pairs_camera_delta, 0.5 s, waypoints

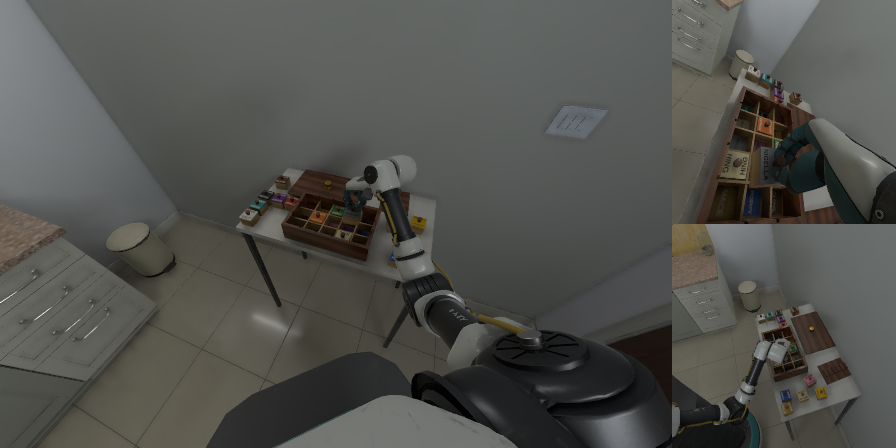R 60 -58 756, -5 64 77, -76 -53 39, 9, tips 16 34 124, 25 59 126, 6 56 125, -10 43 56, -22 41 51. Base. Camera 699, 0 -68 -74

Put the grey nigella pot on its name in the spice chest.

position x=-92 y=+32 z=+36 rotation rx=+0.7 ry=+1.8 rz=+2.8 grip=-9 thumb thumb_x=+1 thumb_y=+11 thumb_z=-3 index index_x=-1 index_y=-6 index_z=-2 middle middle_x=+0 middle_y=-5 middle_z=-2 ring ring_x=+0 ring_y=+0 ring_z=+0 little little_x=+1 little_y=-1 little_z=+1 | base forward=+0 left=+0 turn_left=+0.0
